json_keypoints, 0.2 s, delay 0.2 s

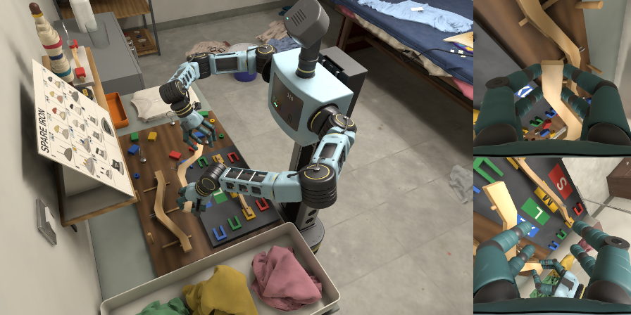R 435 -24 262, -31 37 -88, -67 57 48, 51, tips 19 -34 131, 19 34 131, -19 34 131, -19 -34 131. L 564 135 157, 34 -31 -88, 79 -41 45, 21, tips 19 19 130, 19 -19 130, -19 -19 131, -19 19 130. Base. Camera 688 751 1091, -30 -59 -75, -90 43 2
{"right": {"points": [471.7, -67.8, 367.3, 458.2, -43.9, 245.2, 411.0, -3.2, 279.0], "thumb": [18.6, -33.6, 130.9], "index": [18.6, 33.5, 131.3], "middle": [-18.6, 34.2, 131.0], "ring": [-18.6, -33.7, 131.0]}, "left": {"points": [522.3, 172.8, 262.8, 580.0, 126.6, 166.0, 547.4, 143.5, 147.3], "thumb": [18.6, 18.8, 129.6], "index": [18.6, -18.6, 130.3], "middle": [-18.6, -18.8, 130.6], "ring": [-18.6, 18.7, 130.2]}, "base": [0.0, 0.0, 0.000]}

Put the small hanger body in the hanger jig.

{"right": {"points": [492.3, -95.7, 372.5, 468.1, -57.8, 255.7, 438.2, -9.9, 299.2], "thumb": [18.6, -34.4, 131.1], "index": [18.6, 33.8, 131.3], "middle": [-18.6, 34.3, 131.0], "ring": [-18.6, -34.8, 130.9]}, "left": {"points": [470.8, 180.0, 263.3, 526.1, 96.7, 195.6, 515.8, 110.6, 175.3], "thumb": [18.6, -3.6, 119.5], "index": [18.6, 16.3, 110.4], "middle": [-18.6, 15.4, 110.7], "ring": [-18.6, -15.7, 111.3]}, "base": [0.0, -0.1, 0.000]}
